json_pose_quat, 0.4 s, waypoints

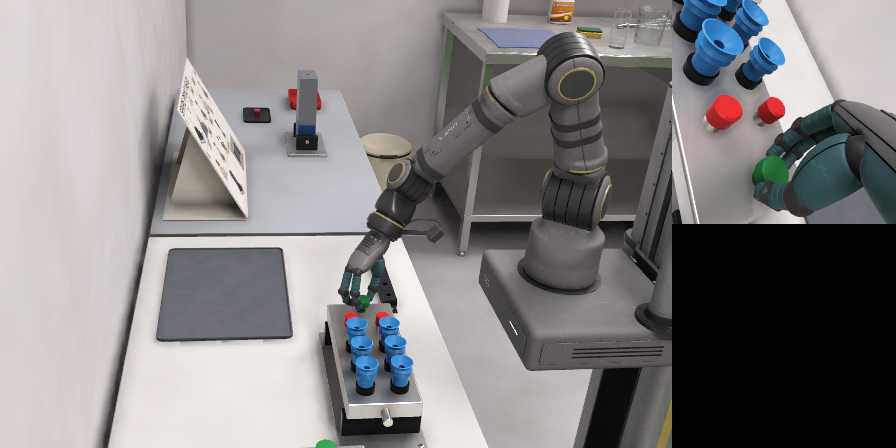R 433 61 101, 0 0 -100, 82 57 0, 20, tips 13 21 104, 20 53 105, 6 54 105. Base. Camera 654 1179 812, -13 -88 -45, -99 12 5
{"arm": {"position": [0.433, 0.061, 0.101], "rotation": [0.002, 0.466, 0.885, 0.000], "gripper": 0.020, "thumb": [0.013, 0.021, 0.104], "index": [0.020, 0.053, 0.105], "middle": [0.006, 0.054, 0.105]}, "base": [0.000, 0.000, 0.000]}

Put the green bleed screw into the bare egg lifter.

{"arm": {"position": [0.435, 0.058, 0.101], "rotation": [0.003, 0.849, 0.528, 0.001], "gripper": 0.005, "thumb": [0.015, 0.041, 0.098], "index": [0.018, 0.044, 0.102], "middle": [0.005, 0.046, 0.103]}}
